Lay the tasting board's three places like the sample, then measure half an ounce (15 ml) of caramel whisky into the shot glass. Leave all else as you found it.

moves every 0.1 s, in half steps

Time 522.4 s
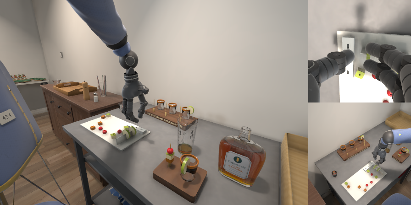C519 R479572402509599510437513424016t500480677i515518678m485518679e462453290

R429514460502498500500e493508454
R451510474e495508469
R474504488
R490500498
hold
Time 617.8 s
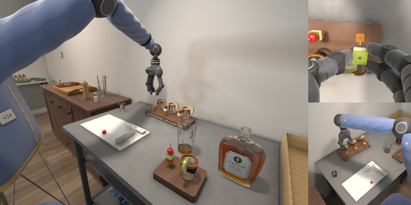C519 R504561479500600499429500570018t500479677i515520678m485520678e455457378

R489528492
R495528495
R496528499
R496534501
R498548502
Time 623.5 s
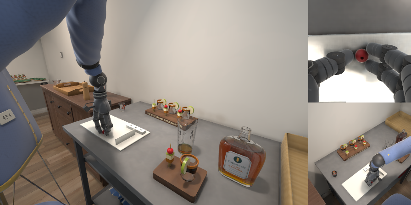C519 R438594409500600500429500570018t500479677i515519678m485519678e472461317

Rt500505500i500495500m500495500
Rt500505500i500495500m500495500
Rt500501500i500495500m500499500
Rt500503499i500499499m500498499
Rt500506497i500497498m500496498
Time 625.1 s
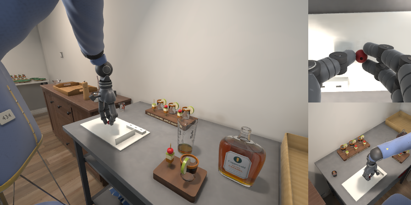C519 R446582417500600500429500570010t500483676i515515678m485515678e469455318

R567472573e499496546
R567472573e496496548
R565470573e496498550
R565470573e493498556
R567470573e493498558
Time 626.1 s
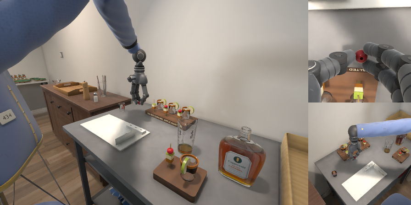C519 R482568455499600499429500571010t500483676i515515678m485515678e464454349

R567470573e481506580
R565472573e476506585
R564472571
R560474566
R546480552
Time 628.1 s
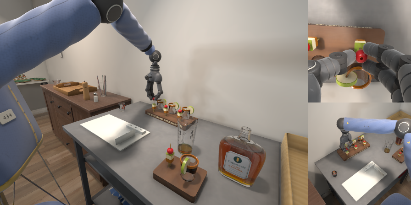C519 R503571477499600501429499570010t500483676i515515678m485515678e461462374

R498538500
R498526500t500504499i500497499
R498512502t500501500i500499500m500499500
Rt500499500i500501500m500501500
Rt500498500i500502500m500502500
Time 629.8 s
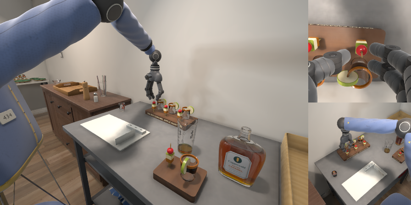C519 R503567476499600501429499570033t500472677i515527678m485527678e461460371

R514452427509500491500t500475500i500525500m500525500e511462403
R518468402512500488500t500474500i500527500m500527500
R520474390512500488500t500473500i500527500m500527500
R520476390514498488500t500475499i500527499m500527499
R519476394514498488500t500473499i500522500m500527499e513490352
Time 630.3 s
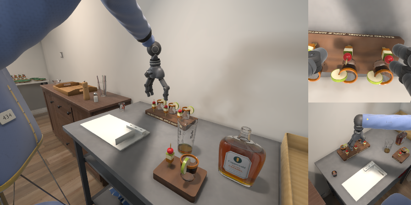C519 R508558451510599512429499570112t500432677i515566679m485566679e465452337

R517478393514500488500t500482500i500517500m500519499e503494357
R519476394512500486500t500490500i500511499e496500358
R520476390512500486500t500496500i500506499e495508355
R520476390512500488500e488512356
R519480392514500488500e484520358
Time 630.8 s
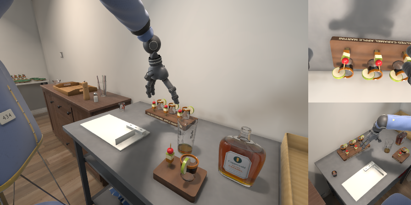C519 R514553423522595524428499570150t500413677i515585678m485585678e463452298

R521482392512500488500e480528359
R523482390512500486500t500501500e476534360
R525484393512498486500e471542362
R527486393514500488500e467552363
R529492391514500488500e464562367
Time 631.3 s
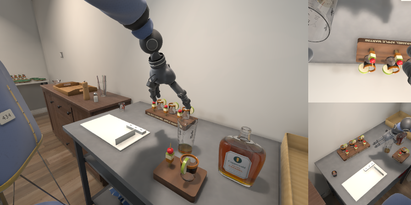C519 R521549394533588536428499569150t500413677i515585678m485585678e456461261

R531492394512500486500e460568370
R531496394512500486500e457576374
R533498394512500486500e454582379
R533498394514500486500e449590385
R535500392514500486500e446596392
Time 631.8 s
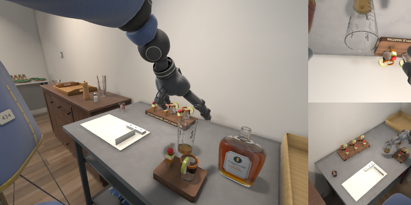C519 R530549366543578546427499568150t500413677i515585678m485585678e443480229

R539508397514500486500e447602400
R542514399514500486500e447606411
R548526404514500486500e450610421
R553536409515500484500e450608431
R556546418515500484500e454596444
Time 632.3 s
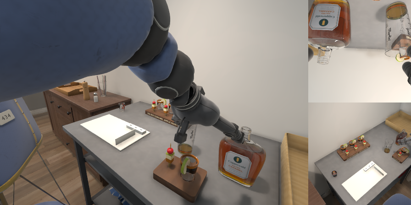C519 R542554340551565556426499568150t500413677i515585678m485585678e430506207

R556552426514502486500e463592456
R548548443512502488500e473582467
R537538459510500489500
R520520479505500493500
hold
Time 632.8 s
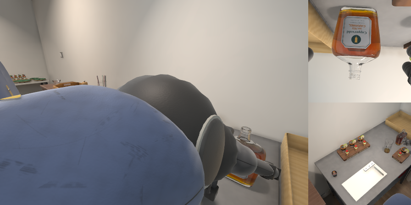C519 R554565326556555562426500567150t500413677i515585678m485585678e424522200

hold
hold
hold
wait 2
R497494504
hold
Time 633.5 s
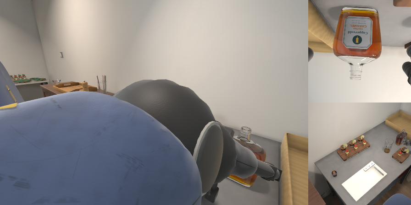C519 R554565326557554562426500568150t500413677i515585678m485585678e424522200

hold
hold
R514510512500496500500
R530524525500494500500e535498522
R539536537500494500500
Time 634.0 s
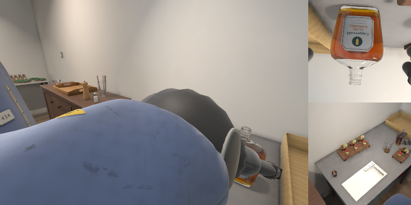C519 R558569330555555563425500566150t500413677i515585678m485585678e427521203

R538538539
R536534542500498498500
R534532544
R529526537
R522520530
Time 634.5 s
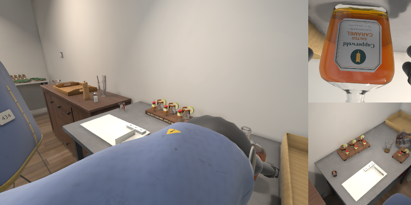C519 R568578340554555564423500564150t500413677i515585678m485585678e439518211

R517514523
R513512518
R506506513
hold
hold
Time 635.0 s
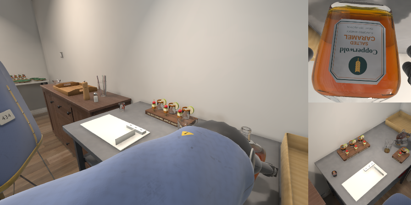C519 R571581343554554564424500565150t500413677i515585678m485585678e443518214

Rt500504500i500495500m500496500
Rt500505500m500495500
Ri500495500m500495500
Rt500503500i500495500m500495500
Rt500502500i500495500m500495500
Rt500502500i500495500m500495500
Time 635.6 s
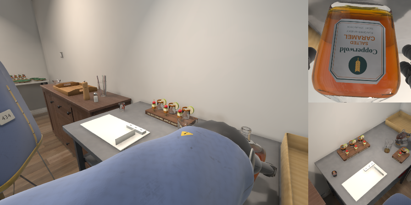C519 R571581343554554564424500565135t500420677i515577678m485577678e443518214

Rt500503500i500495500m500496500
Rt500503500i500495500m500496500
Rt500504500i500495500m500495500
Rt500504500i500495500m500495500
Rt500504500i500495500m500495500
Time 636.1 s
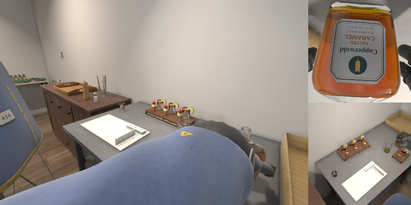C519 R570581343554554564424500565123t500425677i515569678m485570678e443518214

Rt500504500i500495500m500495500
Rt500498500i500495500m500499500
Rt500501500i500499500
Rt500512501i500492501m500491501
Rt500525501i500484501m500483501
Rt500533500i500476500m500475500
hold
Rt500532500i500474500m500474500
hold
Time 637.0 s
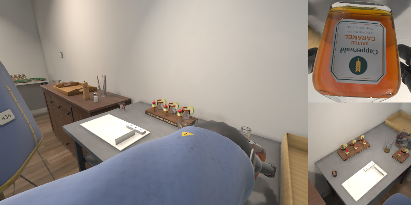C519 R571581343554554564424500565115t500428677i515565678m485567678e443518214

hold
R497478504
R497460506
R500442514500500500500
R500438524498498500500
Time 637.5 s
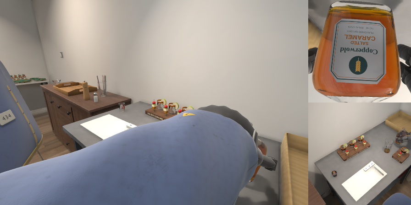C519 R571575345554555564423500564115t500428677i515565678m485567678e444516215

R505436545496496499500
R512442563494494501500
R516442579492492501500e552450565
R515448585491490503500e553448571
R513446585491492503500e551452573
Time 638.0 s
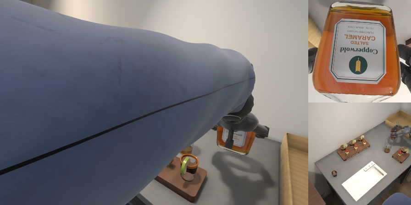C519 R575563363548561564419502559115t500428677i515565678m485567678e455505228

R509448584492492501500e547452574
R498450587492492501500e543454574
R488456589492492501500e539458573
R476462589492490501500e534464568
R464468587491490503500e528468563
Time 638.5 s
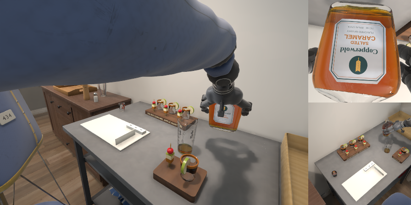C519 R573554386541567562414504552115t500428677i515565678m485567678e465492247

R451474581491490503500e521468556
R439480575491492503500e516468551
R434486571492492501500e513474545
R430486570494490501500e513476545
R430490568493490503500e513476545
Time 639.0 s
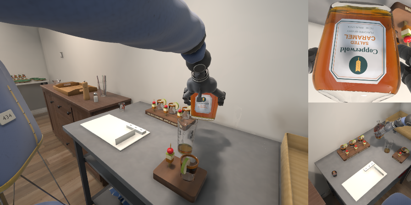C519 R558552406534572560410506544115t500428677i515565678m485567678e469483260

R430490568491492503500e513476549
R429492568491492503500e512478551
R426490569493490503500e510476550
R427490565493490503500e510476552
R425492563491490503500e510478552
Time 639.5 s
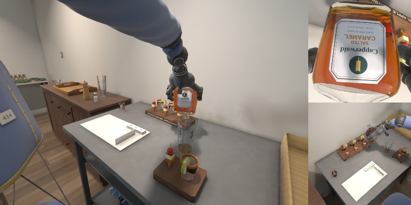C519 R540553424528577557407506537115t500428677i515565678m485567678e471476273

R424494559491490503500e508480552
R420498558491490503500e506478552
R417500554491492503500e506480550
R415502549493492503500e505482547
R414504547493490503500e503484545
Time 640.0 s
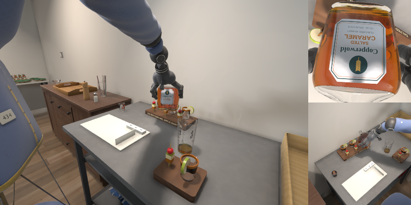C519 R519555438521582553405506529115t500428677i515565678m485567678e473469286

R414508543491490503500e503486547
R413508541491490503500e503486547
R411510538491492503500e502486549
R413508539493492503500e502488549
R413508539493490503500e500486553
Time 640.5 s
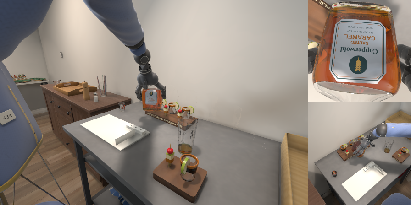C519 R497560449515586548402506521115t500428677i515565678m485567678e473465299

R413510539491490503500e499486557
R411510538491490503500e499486559
R409510538491492503500e498488561
R411508538493492503500e496488562
R411510538491490505500e496490564
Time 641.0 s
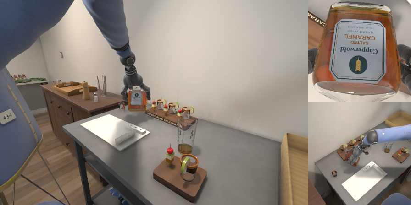C519 R474565459510590543401504513115t500428677i515565678m485567678e472460315

R413508539491490505500e494490566
R413508539491490503500e493492570
R413508539493492503500e489492569
R413510539493492503500e489494571
R417508537493492503500e487496569
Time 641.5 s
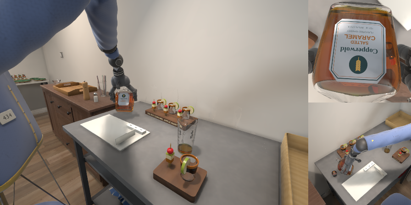C519 R452570470504593536400502505115t500428677i515565678m485567678e469457334

R426506531493492503500e488496563
R442504523491494503500e487496555
R466504509484496501500e479488555
R487504494473498502500e468480562
R498502488469500501500e463478565
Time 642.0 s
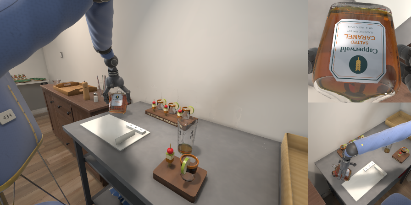C519 R442574472501598522400501501115t500428677i515565678m485567678e464454350

R498500488470500499500e463480565
R498500489472500500500e465484565
R499498492474500500500e466486561
R499500494478500499500e467488557
R499500494480500499500
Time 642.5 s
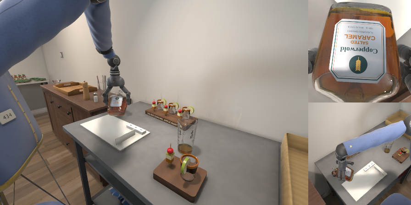C519 R442577469500600499400500501115t500428677i515565678m485567678e456450365

R499498496482500499500
R498496498484500499500
R498496498488500498500
R498494498492500499500
R498492500496500499500
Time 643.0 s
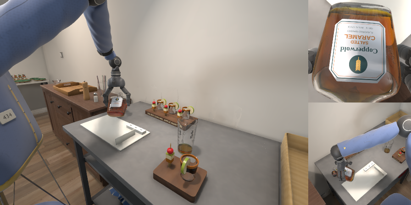C519 R442578468500599489400500501115t500428677i515565678m485567678e451450374

hold
R498490500
hold
hold
hold
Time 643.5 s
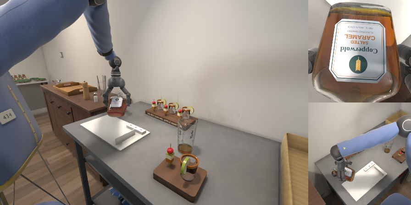C519 R442578468500599489400500501115t500428677i515565678m485567678e451450375

R498490500
R498490498
Re497500504
Re495500505
hold
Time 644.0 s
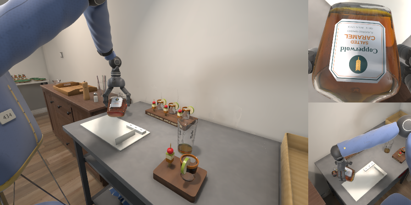C519 R442578468500599489400500501115t500428677i515565678m485567678e451450374

hold
hold
hold
hold
hold
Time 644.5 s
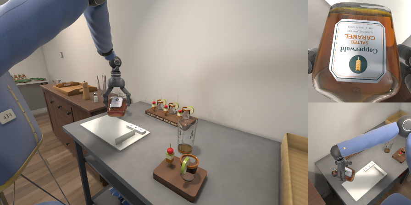C519 R442578468500599488400501501115t500428677i515565678m485567678e451450374

hold
hold
R497498495494500501500e492502515
R497504491488500500500e485504528
R499504494486500500500e482504536
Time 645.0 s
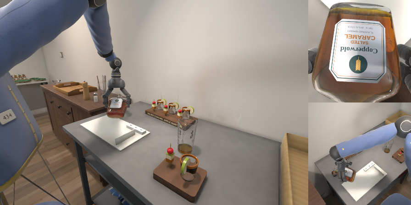C519 R442580467500599483400500501115t500428677i515565678m485567678e450450377

R498500498488500500500e480500535
R498498500488500500500
R498496500490500498500t500533500i500476499m500474500
R498496500490500498500
R498496500492500499500
